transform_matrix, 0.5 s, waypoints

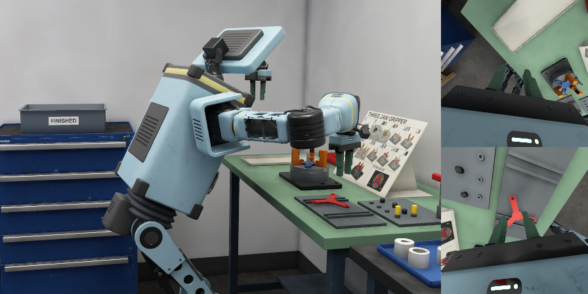R 414 -388 126, 1 1 -100, -93 -37 -1, 34. L 455 359 307, 0 0 -100, 49 -87 0, 38. Base. Camera -570 -1829 487, 36 92 -17, 93 -36 1
right matrix: 0.366 -0.931 0.007 0.414 -0.931 -0.366 0.006 -0.388 -0.003 -0.009 -1.000 0.126; gripper: 0.034
left matrix: 0.869 0.494 -0.002 0.455 0.494 -0.869 0.002 0.359 -0.001 -0.002 -1.000 0.307; gripper: 0.038
base: 0.000 0.000 0.000

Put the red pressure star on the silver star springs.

right matrix: 0.373 -0.928 0.001 0.416 -0.923 -0.371 0.099 -0.390 -0.092 -0.038 -0.995 0.024
left matrix: 0.869 0.494 -0.002 0.455 0.494 -0.869 0.002 0.359 -0.001 -0.003 -1.000 0.306
